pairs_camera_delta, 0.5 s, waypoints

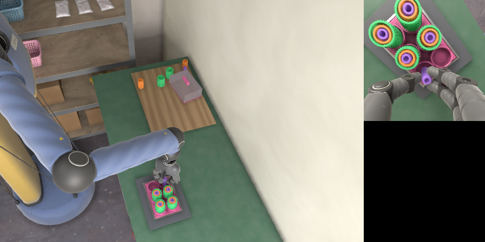R -76 271 1561, -12 57 81, -90 -41 15, 9, tips 0 -16 176, 15 14 178, -15 16 177. Camera 2363, 5 -59 -81

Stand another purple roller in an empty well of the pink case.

position x=+0 y=+2 z=+3 rotation rx=+0.0 ry=+0.1 rz=+0.2 grip=+1 thumb thumb_x=+0 thumb_y=+0 thumb_z=+0 index index_x=+0 index_y=+0 index_z=+0 middle middle_x=+0 middle_y=+0 middle_z=+0
